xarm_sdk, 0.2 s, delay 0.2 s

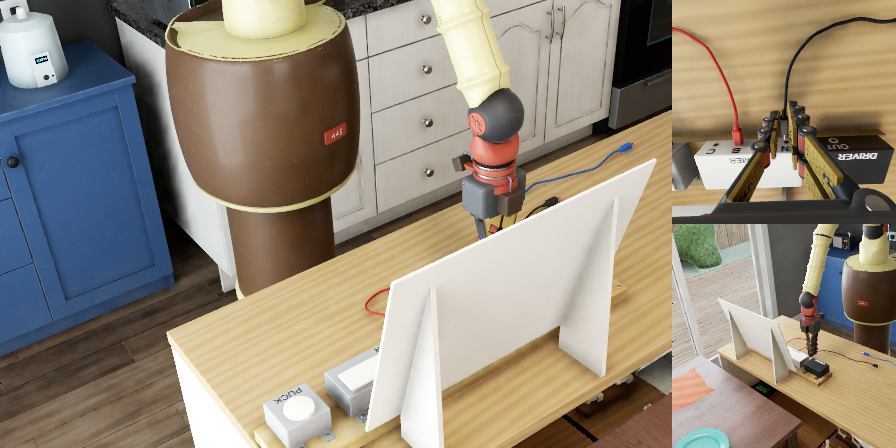R 642 -106 50, 1 0 -100, 25 97 0, 11. Base. Camera 1255 -1073 881, -60 60 -54, 74 67 -8
arm.set_servo_cartesian([642.4, -106.2, 49.5, 180.0, 0.3, 165.3])
arm.set_gripper_position(69)
base.move(0.0, 0.0, 0.0)

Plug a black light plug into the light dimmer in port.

arm.set_servo_cartesian([648.1, -106.1, 50.2, 180.0, 0.4, 165.3])
arm.set_gripper_position(0)
base.move(0.0, 0.1, 0.0)
